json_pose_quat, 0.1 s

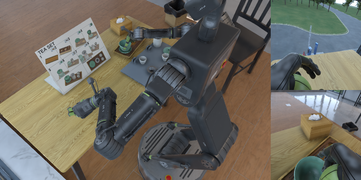R 617 -209 74, 37 24 -90, 53 -85 -1, 63, tips 15 -7 125, 15 99 126, 6 43 74, -10 40 65, -22 39 59. L 442 403 154, 71 -4 -70, -6 -100 0, 31, tips 15 -24 124, 24 -70 125, 6 -70 125, -10 -40 66, -21 -39 60. Base. Camera -215 751 1158, 38 -49 -78, -78 -62 1
{"right": {"position": [0.617, -0.209, 0.074], "rotation": [0.066, -0.937, -0.267, -0.216], "gripper": 0.063, "thumb": [0.015, -0.007, 0.125], "index": [0.015, 0.099, 0.126], "middle": [0.006, 0.043, 0.074], "ring": [-0.010, 0.040, 0.065], "little": [-0.022, 0.039, 0.059]}, "left": {"position": [0.442, 0.403, 0.154], "rotation": [0.011, 0.922, -0.029, 0.386], "gripper": 0.031, "thumb": [0.015, -0.024, 0.124], "index": [0.024, -0.070, 0.125], "middle": [0.006, -0.070, 0.125], "ring": [-0.010, -0.040, 0.066], "little": [-0.021, -0.039, 0.060]}, "base": [0.000, 0.000, 0.000]}

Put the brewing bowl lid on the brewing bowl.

{"right": {"position": [0.612, -0.213, 0.094], "index": [0.015, 0.101, 0.126], "ring": [-0.010, 0.040, 0.066], "little": [-0.021, 0.039, 0.059]}, "left": {"position": [0.442, 0.403, 0.155], "index": [0.024, -0.069, 0.125], "middle": [0.007, -0.070, 0.125], "ring": [-0.010, -0.040, 0.065], "little": [-0.021, -0.040, 0.060]}}
